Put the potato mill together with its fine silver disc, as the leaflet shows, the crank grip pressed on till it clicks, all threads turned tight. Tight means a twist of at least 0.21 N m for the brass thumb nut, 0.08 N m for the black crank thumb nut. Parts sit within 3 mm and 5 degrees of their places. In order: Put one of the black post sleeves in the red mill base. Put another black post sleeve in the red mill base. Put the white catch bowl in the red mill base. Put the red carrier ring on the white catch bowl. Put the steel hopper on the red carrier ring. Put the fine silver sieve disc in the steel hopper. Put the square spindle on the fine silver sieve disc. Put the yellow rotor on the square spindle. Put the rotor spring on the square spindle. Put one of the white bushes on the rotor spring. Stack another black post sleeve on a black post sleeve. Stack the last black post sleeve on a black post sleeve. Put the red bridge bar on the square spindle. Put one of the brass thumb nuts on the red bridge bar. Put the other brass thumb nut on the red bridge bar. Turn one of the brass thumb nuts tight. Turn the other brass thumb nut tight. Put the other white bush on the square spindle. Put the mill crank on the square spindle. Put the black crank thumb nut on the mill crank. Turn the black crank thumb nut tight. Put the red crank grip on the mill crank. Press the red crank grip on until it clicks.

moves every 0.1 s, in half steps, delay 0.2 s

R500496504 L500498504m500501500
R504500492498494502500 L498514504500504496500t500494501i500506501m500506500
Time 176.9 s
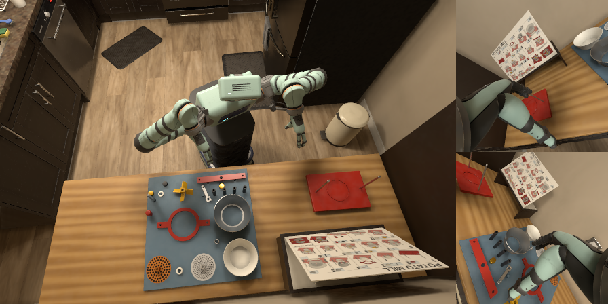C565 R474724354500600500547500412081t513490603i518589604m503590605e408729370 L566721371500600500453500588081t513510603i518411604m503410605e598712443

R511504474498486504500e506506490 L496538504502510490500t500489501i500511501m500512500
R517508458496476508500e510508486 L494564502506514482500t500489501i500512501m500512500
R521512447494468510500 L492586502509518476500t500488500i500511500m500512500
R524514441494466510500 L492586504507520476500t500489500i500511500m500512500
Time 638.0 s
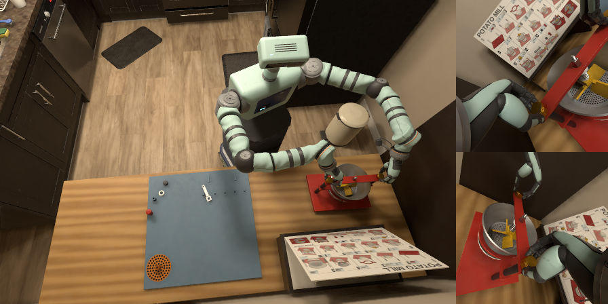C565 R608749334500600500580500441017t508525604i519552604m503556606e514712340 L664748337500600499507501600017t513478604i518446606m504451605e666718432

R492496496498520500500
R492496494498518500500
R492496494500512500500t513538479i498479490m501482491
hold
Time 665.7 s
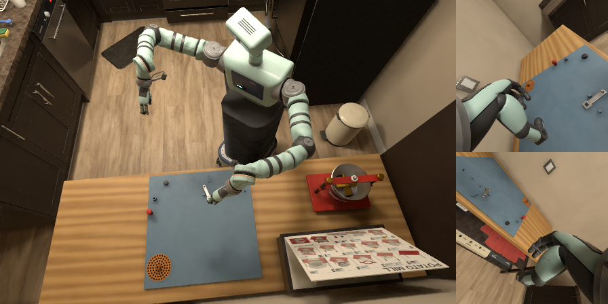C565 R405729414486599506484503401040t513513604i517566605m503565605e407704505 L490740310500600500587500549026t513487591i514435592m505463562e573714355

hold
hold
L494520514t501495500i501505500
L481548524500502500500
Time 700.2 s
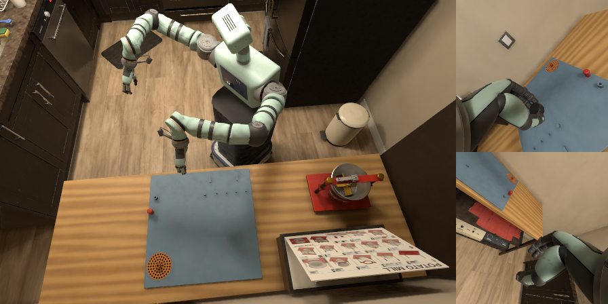C565 R382730443488599508464504407040t513513604i517566605m503565605e402704532 L451732342500600500494500600018t513477604i518445606m503446605e524694360

Rt500498501i500503501m500496498
Rt500491501i499511501m500483489
Rt500483500i497518500m501476476
Rt500480498i496519497m502477465
Rt500485498m502488469
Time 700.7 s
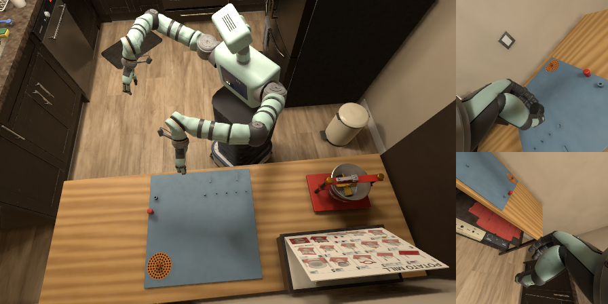C565 R382729443488599508464503407045t513505605i516577607m503549594e402704532 L451732342500600500494500600018t513477604i518445606m503446605e524694360

Ri498505498
Rm500499493
Rm500500497
Lt501490498i499509497
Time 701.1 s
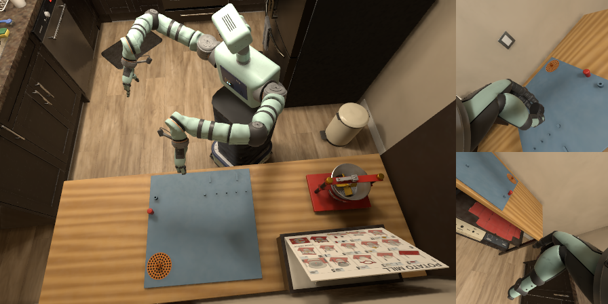C565 R382729443488599508464503407059t513490603i513586605m505537564e402704532 L451732342500600500494500600018t513477604i518445606m503446605e524694360

Rm500500499 B500500501
B500501507
B501503516
B501505525
B501507534
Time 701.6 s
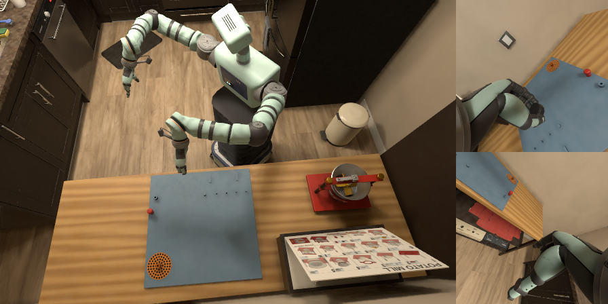C565 R382730441488599508465503406059t513490603i513586605m505537562e402704529 L453732341500600500492500600018t513477605i517446605m503447605e527694359

B501509542
B502510550
B502512557
B502513563
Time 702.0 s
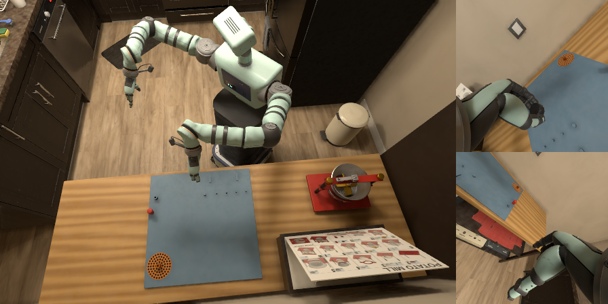C565 R390730422487599507476504403059t513490603i513586605m505537562e398704510 L471732330500600500481500598018t513477605i517446605m503447605e545694358

B502514568
B502515573
B502515576
B502516578
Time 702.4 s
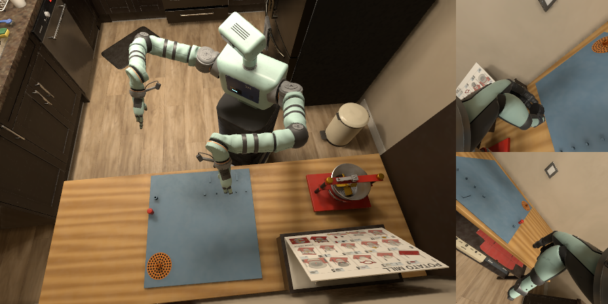C565 R407730392486599504496504400059t513490603i513586605m505537562e398704478 L505732318500600500462500592018t513477605i517446605m503447605e573694360

B502516580
B502516579
B502516578
B502516576
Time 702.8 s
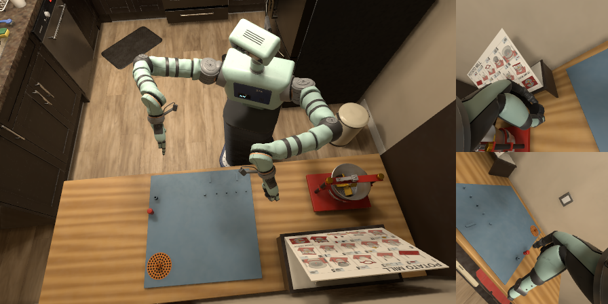C565 R440729357485599500523504403059t513490603i513586605m505537562e407704442 L554732313500600500438500579018t513477605i517446605m503447605e605694369

B502515574
B502514569
B502513563
B501511557
